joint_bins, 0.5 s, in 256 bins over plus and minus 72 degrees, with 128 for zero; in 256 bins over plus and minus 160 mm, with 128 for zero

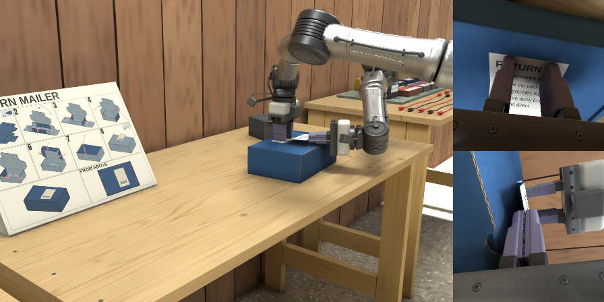R joints 84 14 -124 117 -20 -91 28, 496 31 99, 95 31 -5, 5 0 100, 0. L joints 103 10 -122 77 110 -65 57, 591 32 94, 0 0 -100, -3 -100 0, 30. Torso joints 249. Camera -43 1379 451, 51 -82 -26, -85 -52 0

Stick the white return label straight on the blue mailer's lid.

128 129 128 131 128 126 127 33 128 128 128 128 128 128 128 81 128
